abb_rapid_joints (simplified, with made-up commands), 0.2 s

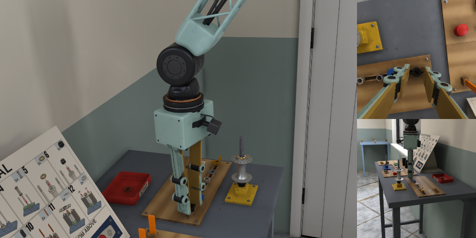R joints -2 49 95 0 37 -161, 863 28 45, 0 0 -100, 30 96 0, 34. Torso joints 164. Camera 548 861 612, 34 -86 -37, -94 -35 -6
MoveAbsJ [-1.9,48.9,94.8,-0.1,36.5,-160.8], v10, fine, tool0;
g_MoveTo 34.2;
Set_torso [163.9];

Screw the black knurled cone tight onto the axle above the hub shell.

MoveAbsJ [-1.9,49.2,94.8,-0.1,36.0,-160.8], v30, fine, tool0;
